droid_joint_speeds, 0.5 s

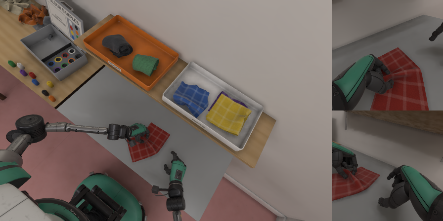R joints 11 60 -30 120 25 -20 54, 497 -154 60, 31 48 -82, 90 14 42, 39, tips 15 9 124, 15 84 126, 6 44 75, -10 40 66, -22 39 59. L joints 52 40 -67 104 34 -50 67, 515 16 15, -5 -41 -91, -99 11 1, 8, tips 15 -30 124, 15 -64 125, 6 -43 71, -10 -41 63, -21 -39 57. Torso joints 221. Base. Camera 322 -131 978, 38 15 -91, 58 -81 11

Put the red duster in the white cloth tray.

[0.27, -0.59, -0.14, -0.03, -0.09, -0.91, 0.25, 0.59, 0.000, 0.000, 0.000, 0.000, 0.000, 0.000, 0.000, 0.000, 0.000, 0.000, 0.000, 0.000, 0.000, 0.000, 0.000, 0.00, 0.00, 0.00, 0.00, 0.00, 0.00, 0.00, 0.91, 0.000, 0.000, 0.000, 0.000, -0.002, 0.000, 0.000, 0.000, 0.002, 0.000, 0.000, 0.000, 0.000, 0.000, 0.002, 0.000, 0.000, 0.000, 0.000]
